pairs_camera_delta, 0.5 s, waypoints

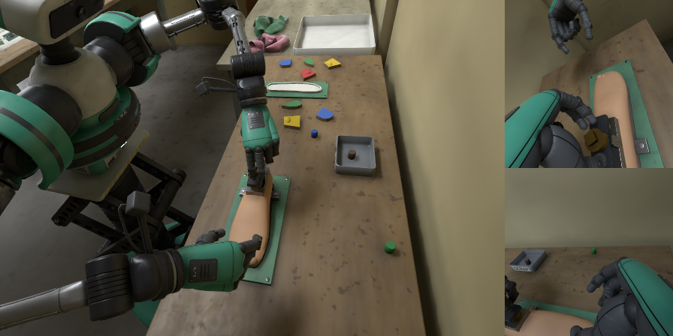R -26 122 525, 25 -9 96, 97 8 -24, 33, tips 15 14 124, 15 79 126, 6 44 74, -10 40 66, -21 40 59. L 9 -5 687, 11 71 70, -11 -69 71, 41, tips 16 -19 124, 24 -75 126, 7 -75 125, -10 -40 63, -22 -40 55. Base. Camera 595, -11 -71 -70

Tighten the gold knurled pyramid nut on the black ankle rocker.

R: position x=+0 y=+0 z=+0 rotation rx=+0.4 ry=+0.0 rz=+0.0 grip=+1 thumb thumb_x=+0 thumb_y=+0 thumb_z=+0 middle middle_x=+0 middle_y=+0 middle_z=+0 ring ring_x=+0 ring_y=+0 ring_z=+0 little little_x=+0 little_y=+0 little_z=+0 | L: position x=+1 y=+1 z=+1 rotation rx=-5.7 ry=-36.9 rz=-35.9 grip=+1 thumb thumb_x=+0 thumb_y=+1 thumb_z=+0 index index_x=+0 index_y=+0 index_z=+0 middle middle_x=+0 middle_y=-1 middle_z=+0 ring ring_x=+0 ring_y=+0 ring_z=+1 little little_x=+1 little_y=+1 little_z=+3 | base forward=+1 left=+0 turn_left=+0.0
